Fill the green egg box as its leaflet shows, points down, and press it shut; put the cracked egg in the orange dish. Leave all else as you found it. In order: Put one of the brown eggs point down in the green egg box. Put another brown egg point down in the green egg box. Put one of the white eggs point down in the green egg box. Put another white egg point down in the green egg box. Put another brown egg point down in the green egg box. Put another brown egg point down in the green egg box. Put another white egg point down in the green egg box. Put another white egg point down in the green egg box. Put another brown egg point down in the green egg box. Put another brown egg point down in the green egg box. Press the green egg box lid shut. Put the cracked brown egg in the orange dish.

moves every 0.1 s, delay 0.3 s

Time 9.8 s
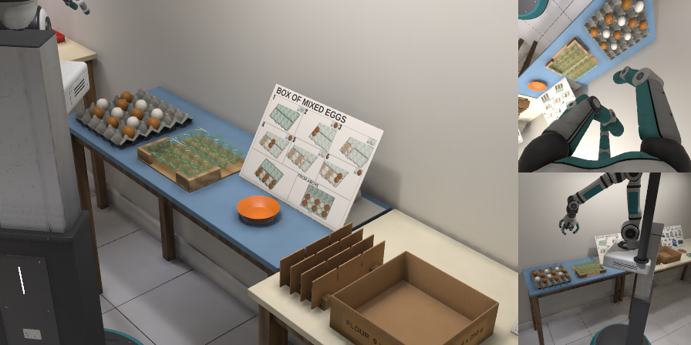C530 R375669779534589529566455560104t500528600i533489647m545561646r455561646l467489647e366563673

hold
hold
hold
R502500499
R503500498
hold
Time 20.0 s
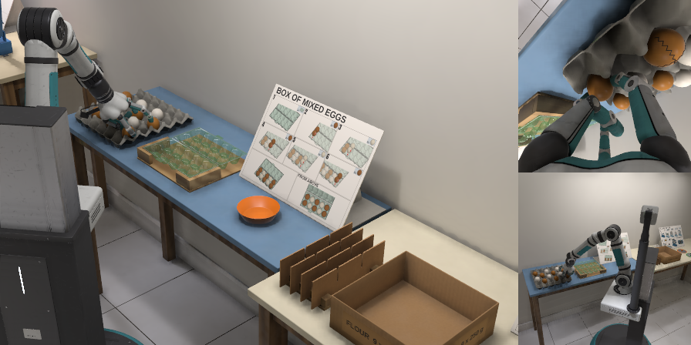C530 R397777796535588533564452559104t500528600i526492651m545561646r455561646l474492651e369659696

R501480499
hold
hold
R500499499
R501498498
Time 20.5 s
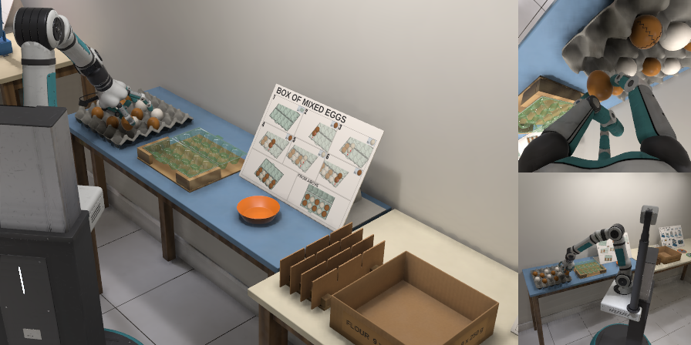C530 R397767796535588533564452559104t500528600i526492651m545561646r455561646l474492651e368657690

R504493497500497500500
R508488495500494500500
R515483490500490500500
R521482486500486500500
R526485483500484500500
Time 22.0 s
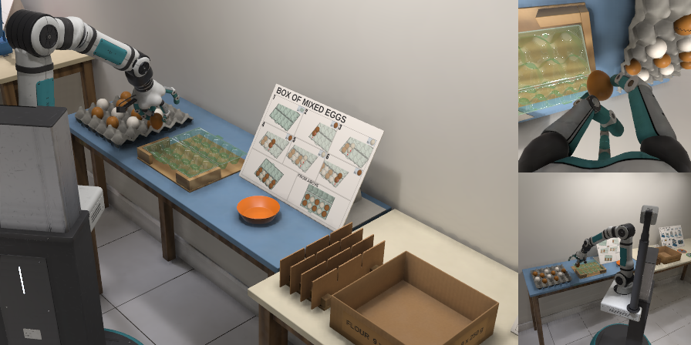C530 R424758780512587547522451585104t500528600i526492651m545561646r455561646l474492651e371655674

R508514494
R503510498
R500505499500500500500
R500501499
hold
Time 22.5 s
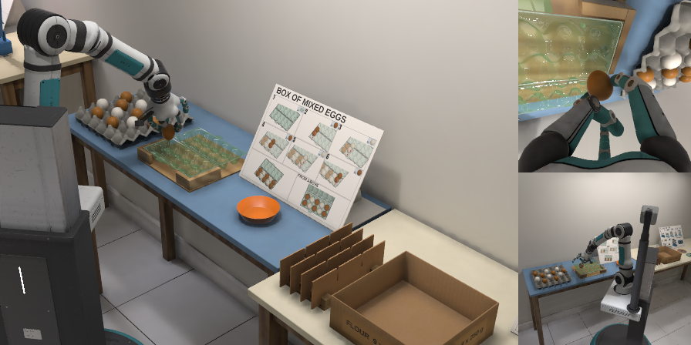C530 R432765775504587549508451587104t500528600i526492651m545561646r455561646l474492651e376655678

hold
R499506501500499500500
R498512502
R498516501
R499517500
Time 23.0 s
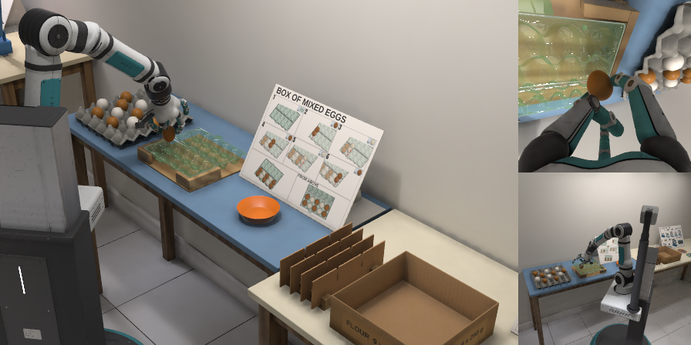C530 R432766775504587549508451587104t500528600i526492651m545561646r455561646l474492651e376655679

R499514499
R500509499
R500503499
hold
hold
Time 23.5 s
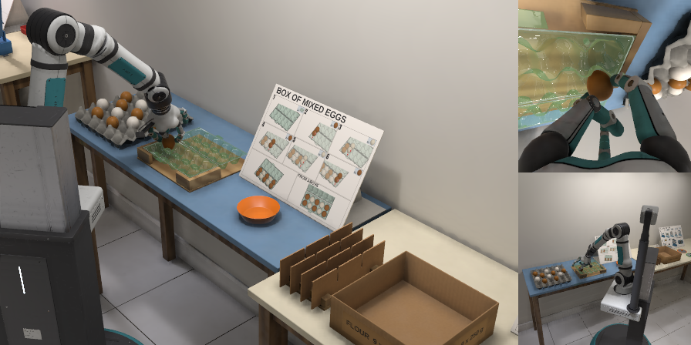C530 R431774776504587549507451587104t500528600i526492651m545561646r455561646l474492651e379657683

Ri505498500l495498500
hold
Rl495498499
Ri505499499l495499499
R500500500i505498499l495498499
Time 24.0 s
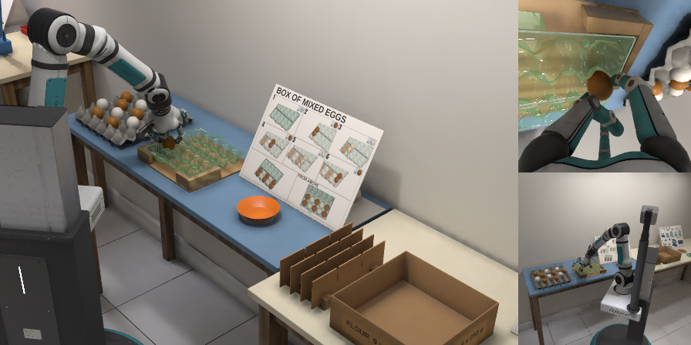C530 R431775776504587549507451587104t500528600i527492651m545561646r455561646l473491651e380657683

Ri505498499
Ri504498499l497499499
Ri505498499
Ri505498499l500500498
Ri504499499l501500498
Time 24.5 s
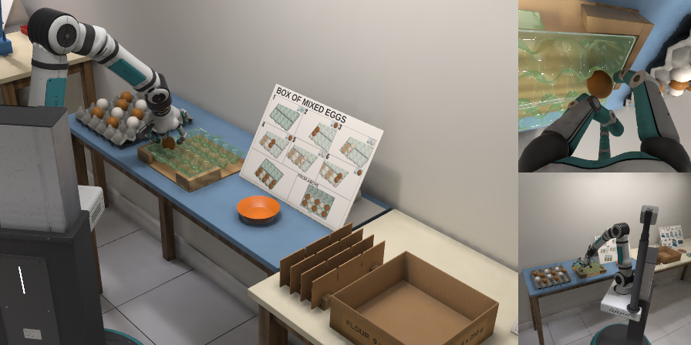C530 R431775776504587549507451587104t500528600i534489650m545561646r455561646l466489650e380657684

Rt500500498i501500498l502501498
Ri498501498
Ri495502498
R500499499t500500501
R500494499i497501500
R500485499
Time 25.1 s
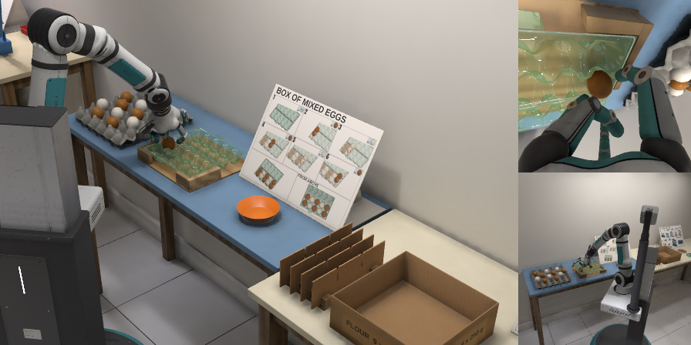C530 R431775776504587549507451587104t500528599i537488647m545561646r455561646l467490647e380657684

R498477505501496500500
R494472514500490500500
R490476522500485500500
R488485526500483500500
R488493528501482501500
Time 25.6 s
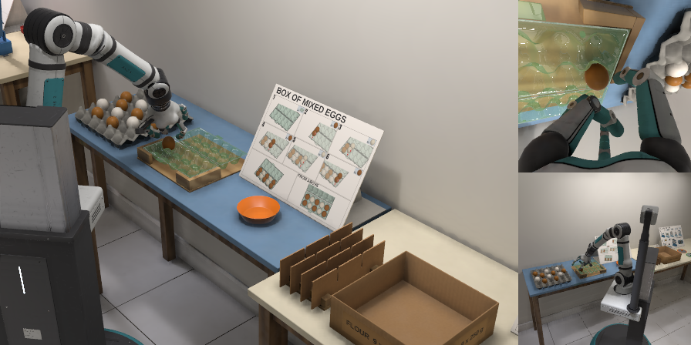C530 R431771776504587549506451587104t500528600i533490647m545561646r455561646l467490647e378656681

R488497528501482501500
R488499528501481500500
R488499528501481500500
R488500528500482500500
R488501528500482500500
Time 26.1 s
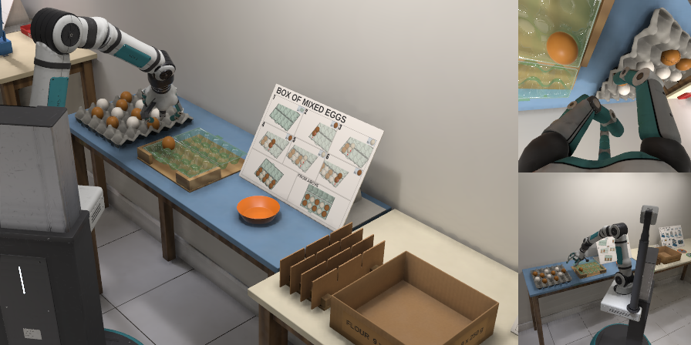C530 R424763791488587548479451584104t500528600i533490647m545561646r455561646l467490647e381658688

R488503526501482500500
R489505524501484501500
R491506519501487501500
R494508513501491500500
R497507506501496500500
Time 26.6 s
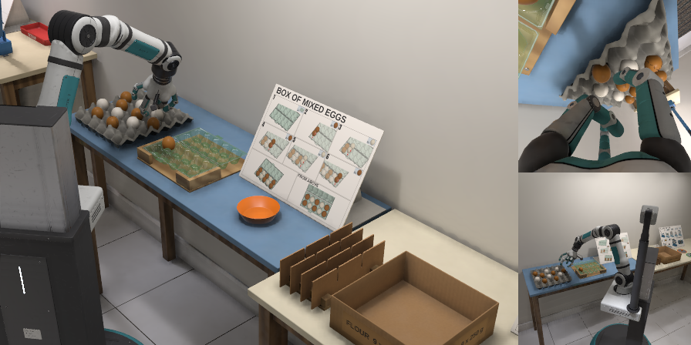C530 R417764806473587541451451572104t500528600i533490647m545561646r455561646l467490647e387664702

hold
R500500500500500500500
hold
hold
R500505499
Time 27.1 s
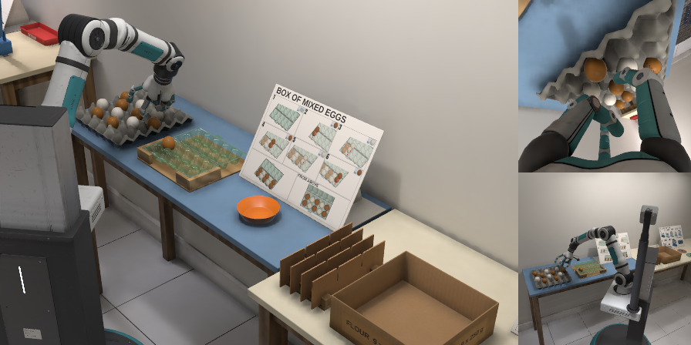C530 R414767812466587537442450564104t500528600i533490647m545561646r455561646l467490647e390668709

R499513500
R499519500
R499519500
R499516499
R500510499
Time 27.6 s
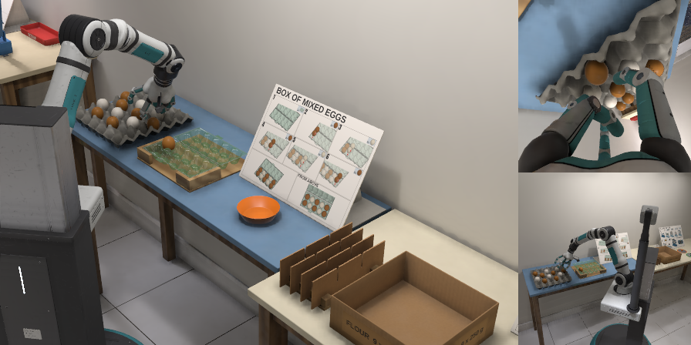C530 R414770812466587537441450564104t500528600i533490647m545561646r455561646l467490647e391669710

R500505499
R500501499
hold
hold
hold
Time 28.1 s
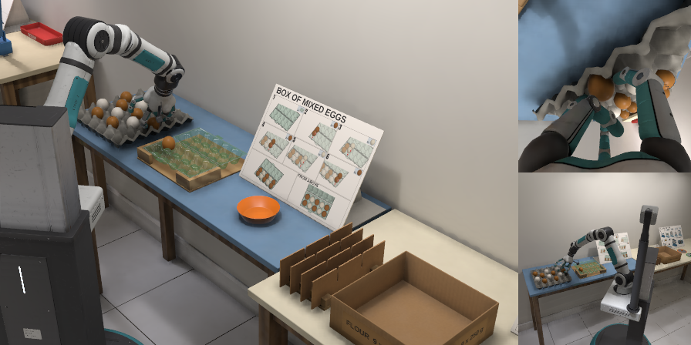C530 R414778812466587537441450564104t500528600i533490647m545561646r455561646l467490647e392671713

hold
Ri495501501l505501501
hold
Ri495501501l505501501
Ri495502500l505502500
Ri495502500l505502500
Ri495502500l505502500
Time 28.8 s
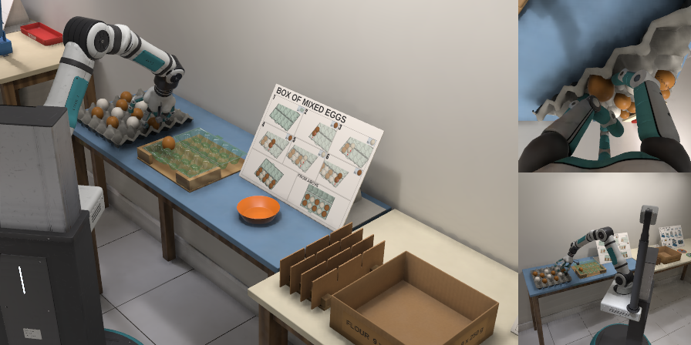C530 R413778812467587537441450564104t500528600i529490648m545561646r455561646l471490648e392671713

Ri495502500l505502500
Ri495501500l505501500
Ri495501500l505501500
Ri494500500l506501500
Rl507501499
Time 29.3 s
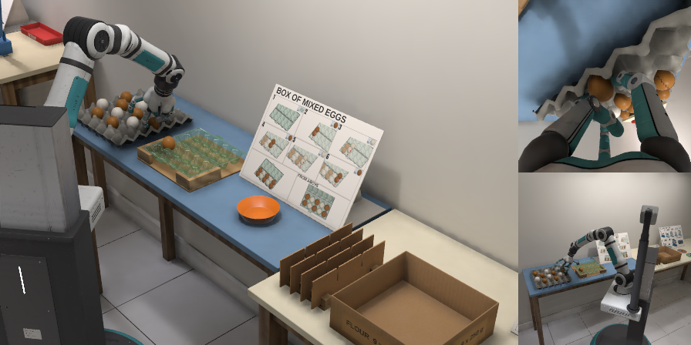C530 R414778812467587537441450564104t500528600i527492649m545561646r455561646l475492649e392671713

Ri493501499
R499499500
R499493500
R499485500
R500476499
R500471498
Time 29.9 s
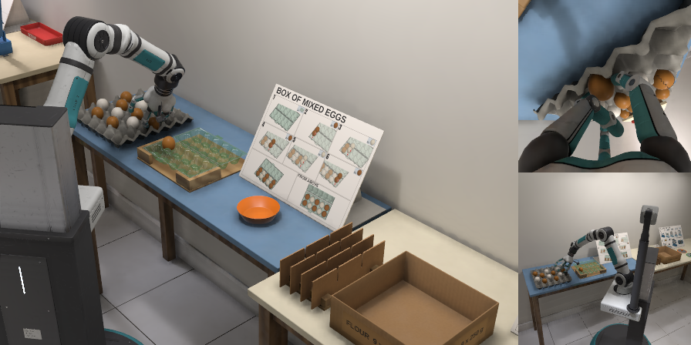C530 R414777812467587537442450564104t500528600i528491651m545561646r455561646l476492651e392671712

R500480498
hold
R500499500
hold
hold
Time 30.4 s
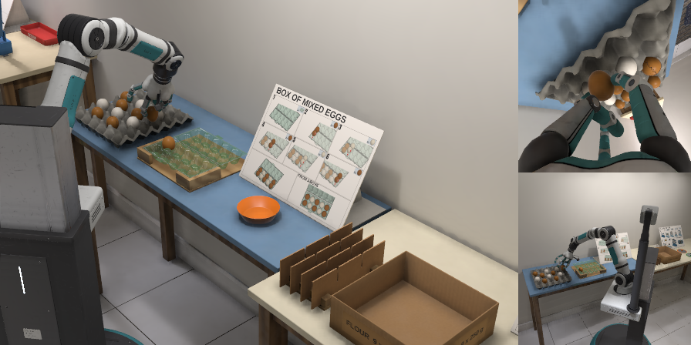C530 R413767812467587537441450564104t500528600i527491651m545561646r455561646l476492651e390668709

hold
R501493495500503500500
R502488490500507501500
R503483482500512501500
R504482475500515500500
R505484470500517499500
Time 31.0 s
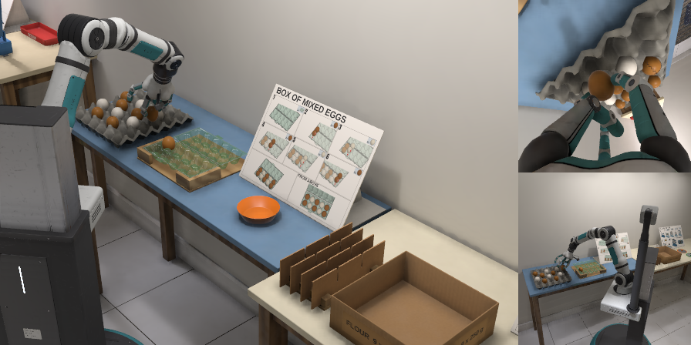C530 R413767812467587537442450564104t500528600i527491651m545561646r455561646l476492651e390668708

R505489467500518500500
R505493464500518500500
R506496462500518500500
R506498462499518500500
R507500462499518500500
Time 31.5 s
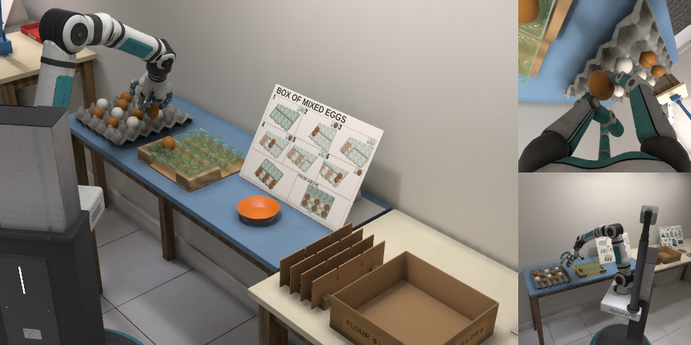C530 R416759799478586545463450578104t500528600i527491651m545561646r455561646l476492651e382659693

R507503462500518500500
R506508462500517500500
R505518467499515500500
R504527474499513500500
R503530485500508500500
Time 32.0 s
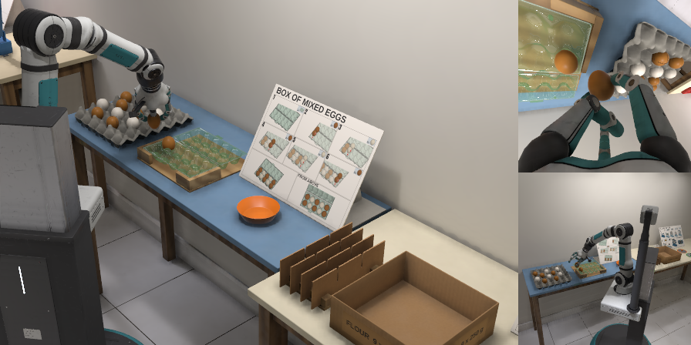C530 R420758781493586550489450586104t500528600i527491651m545561646r455561646l476493651e373655675

R501528494
R500522498
R500514499
R500506499
hold
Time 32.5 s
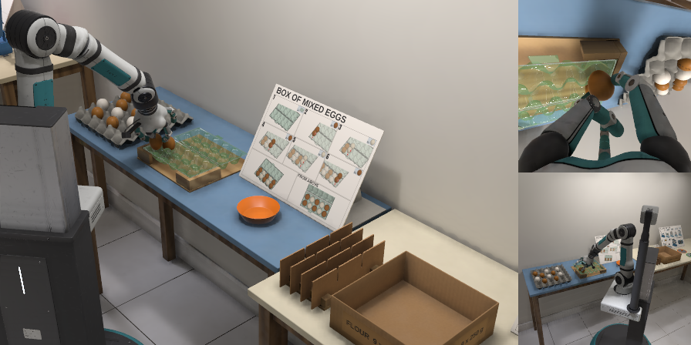C530 R423772768504586551508449586104t500528600i527491651m545561646r455561646l476492651e372655673

hold
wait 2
R500499500
R500500501
hold
hold
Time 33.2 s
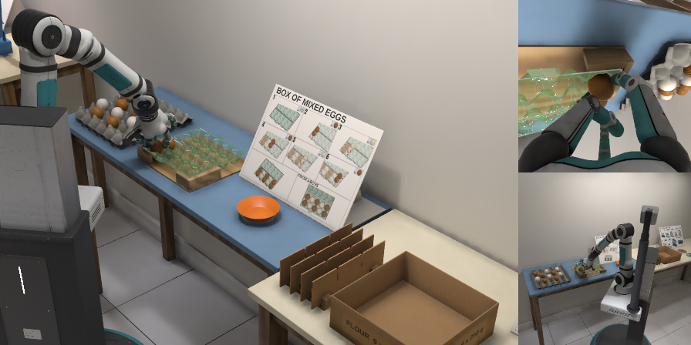C530 R423775768504586550508450586104t500528600i527491651m545561646r455561646l476492651e373655675

hold
Ri503499500l495498500
R500499499i505498499
hold
Ri504499499l495498499
Ri503499499l495498499
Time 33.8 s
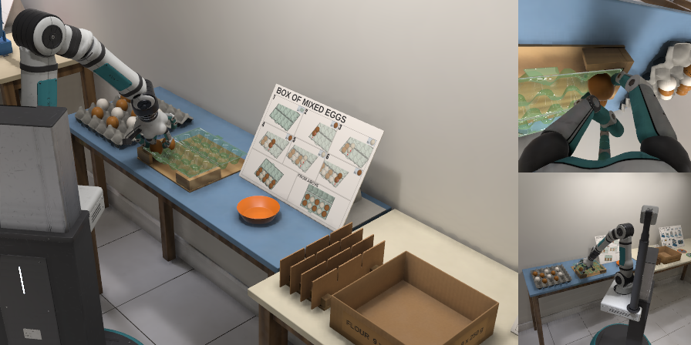C530 R423775768504586550508449586104t500528600i529491651m545561646r455561646l474492651e373655676

Ri503499499l495498499
Ri503499499l495498499
Ri502499498
Ri500500498l499500498
Ri499500498l501500498
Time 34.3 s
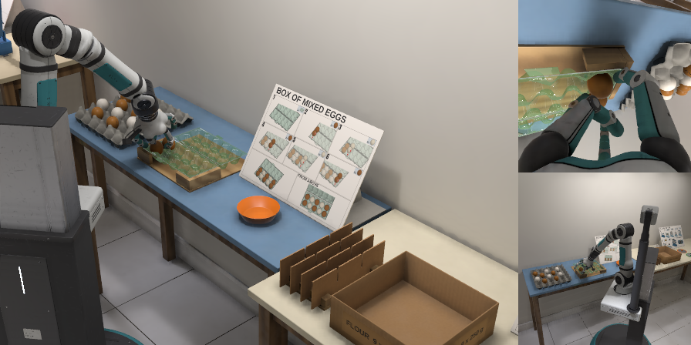C530 R423775768504586550508450586104t500528600i533489650m545561646r455561646l468490650e373655676

Rl502501498
Ri499500499
R500498500
R500491500
R499482501500501499500
R494474510500505499500
R488472520500509500500
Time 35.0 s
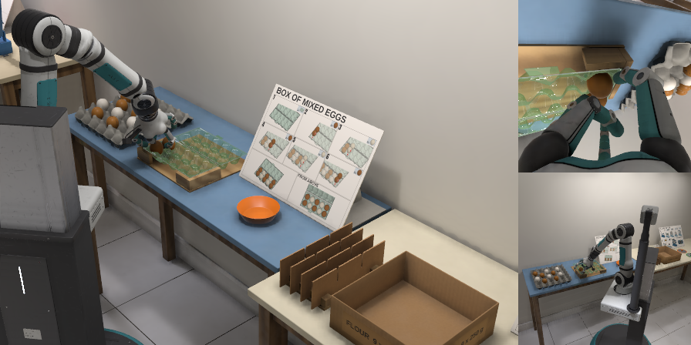C530 R423775768504586550508450586104t500528600i533489647m545561646r455561646l467489647e373655675

R485480526499512500500
R485490527499513500500
R485495528500514501500
R485498528501514501500
R484499528501513500500
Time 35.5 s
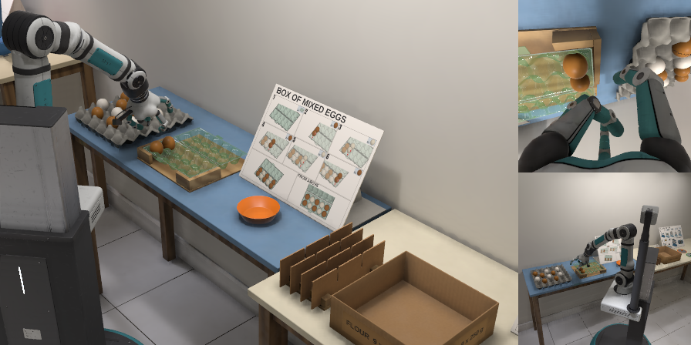C530 R418764777512587548519450585104t500528600i533489647m545561646r455561646l467490647e369654671

R484499528500513500500
R484499529500514500500
R483500532501516500500
R481501534501517501500
R480503534500517501500
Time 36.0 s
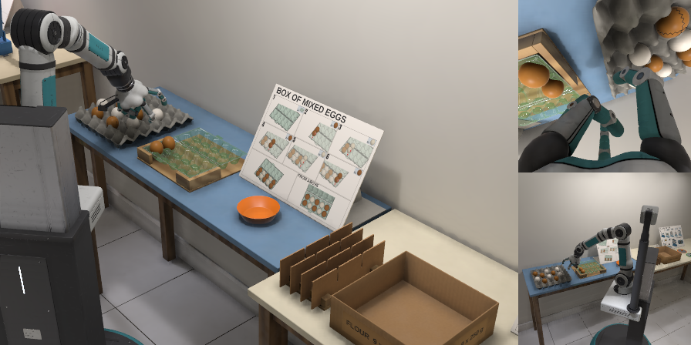C530 R409763792523587544539450577104t500528600i533489647m545561646r455561646l467490647e371655680

R482505532500515500500
R485507527501513500500
R491508517501509500500
R495507508
R498504502500501500500
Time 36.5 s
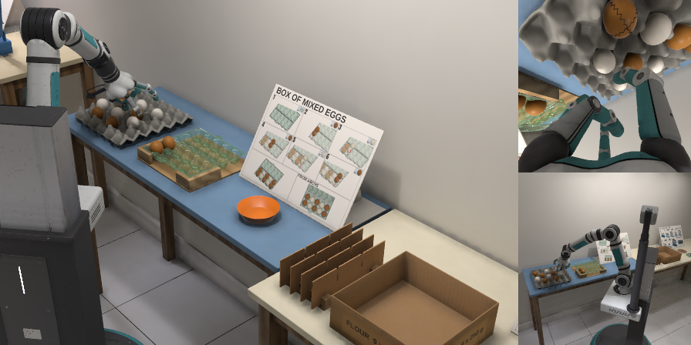C530 R399765810535587535560451563104t500528600i533489647m545561646r455561646l467490647e370660697

R500500500
hold
hold
hold
hold
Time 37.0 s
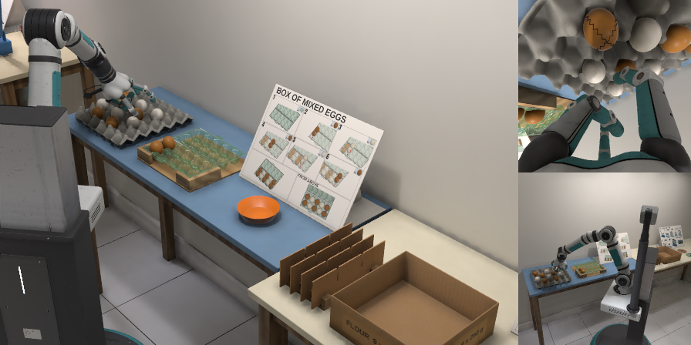C530 R397768813537587533564450559104t500528600i533489647m545561646r455561646l467490647e369662704

hold
R501499498
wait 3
R502506499501500501500
R503513499
R503518499
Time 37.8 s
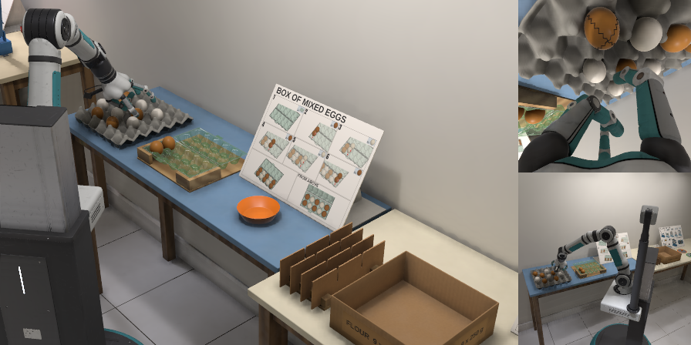C530 R397768813537587533564450559104t500528600i533489647m545561646r455561646l467490647e369662704

R502519499
R501516499
R500511499
R500505498
hold
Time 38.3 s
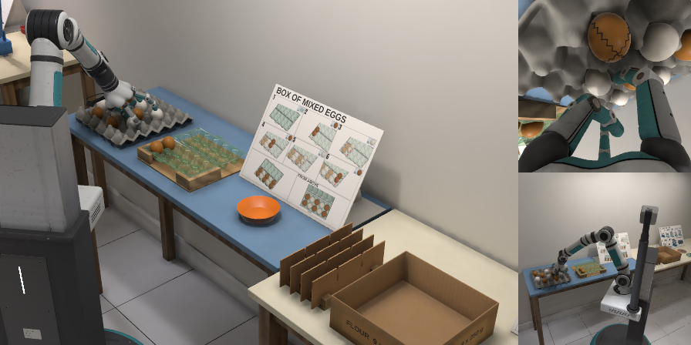C530 R398776813536587534564451559104t500528600i533489647m545561646r455561646l467490647e370664707

hold
hold
Ri495502501l505501501
hold
Ri495502501l505502501
Ri495502500l505502500
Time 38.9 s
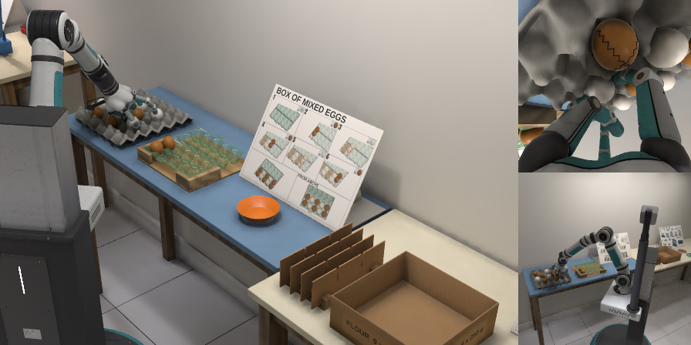C530 R398778813536587534564451559104t500528600i533489647m545561646r455561646l467490647e370665709

Ri495502500l505502500
Ri495501500l505502500
Ri495501500l505501500
Ri495501500l505501500
Ri494500500l505501500
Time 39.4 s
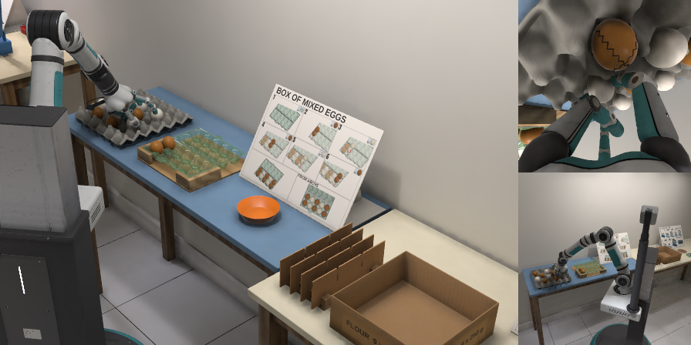C530 R398778813536587534564451559104t500528600i527492648m545561646r455561646l474492648e370665709

Ri494500500l506501500
Rl507501499
Ri493501499
R502499500
R502493500
R501486500500501500500
R501476499
R500471498
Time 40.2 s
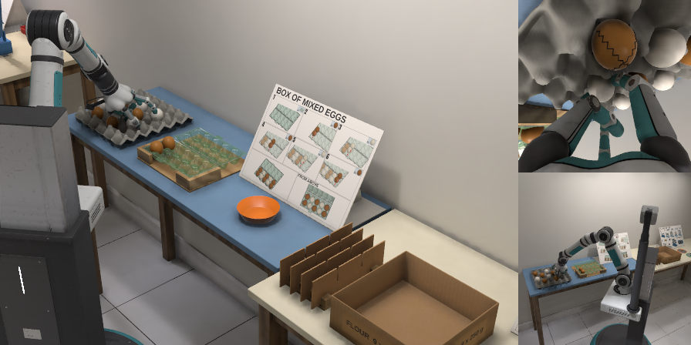C530 R398777813536587534564451559104t500528600i527491651m545561646r455561646l475492650e370664708

R500480499
R500493500
R501499500
hold
R501497498500499500500
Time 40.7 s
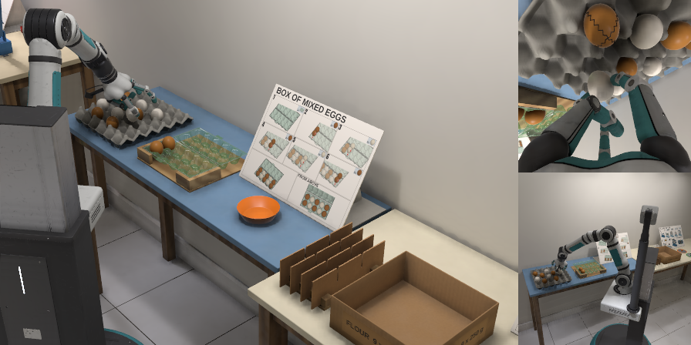C530 R398767813536587533565451558104t500528600i527491651m545561646r455561646l475492651e369662704

R504492495500497500500
R508486490500493500500
R515481482500488500500
R522480474500485500500
R528484468500484500500
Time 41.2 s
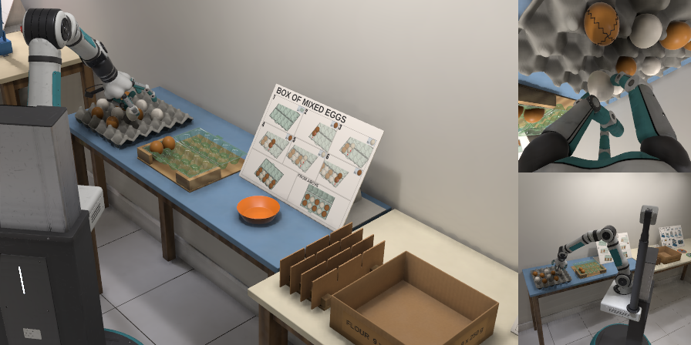C530 R398766813536587534563451559104t500528600i527491651m545561646r455561646l475492651e369662702

R531491465500484500500
R531495465500485500500
R530497466500486500500
R529499467500487500500
R529499468499487499500
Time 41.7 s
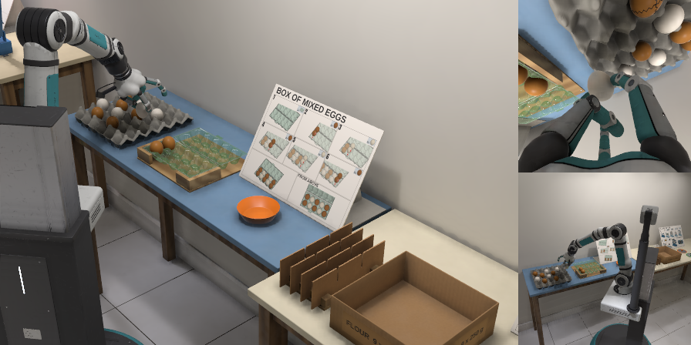C530 R410758799526587542546450574104t500528600i527491651m545561646r455561646l475492651e372656685

R529499468499487499500
R529502466500486500500
R530504465500486500500
R528511468500487500500
R524522473500489500500
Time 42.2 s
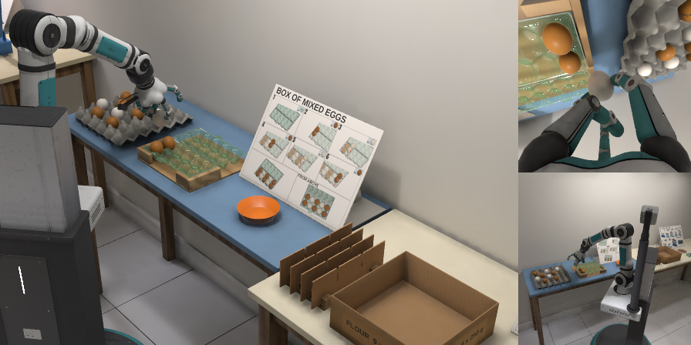C530 R426758782515587547526451583104t500528600i527491651m545561646r455561646l475492651e372655675

R517530481500492499500
R508531491
R501526497
R500518499
R500510499
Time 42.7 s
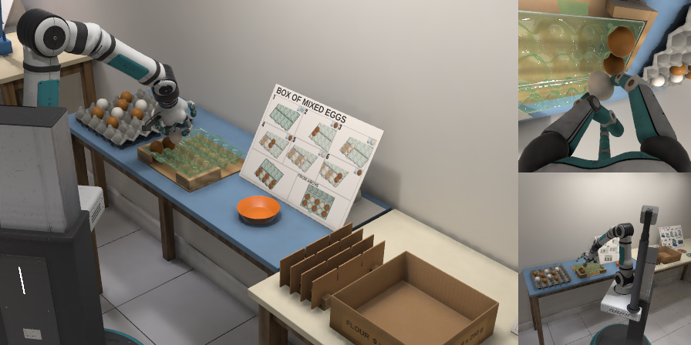C530 R439765768505587550509450586104t500528600i527491651m545561646r455561646l475492651e377655677

hold
hold
hold
hold
hold
